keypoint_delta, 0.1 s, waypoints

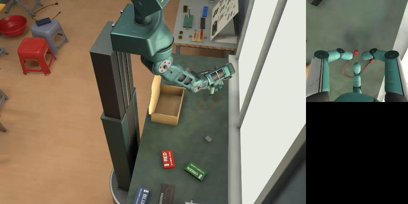R 339 1352 1215, -1 100 0, 73 0 -69, 25, tips 0 -21 136, 18 10 137, -18 10 137. Base. Camera 2180, -1 76 64, 100 2 0

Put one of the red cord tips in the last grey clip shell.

R499504499505500498498500505t500500500i500500500m501500500 B500500500
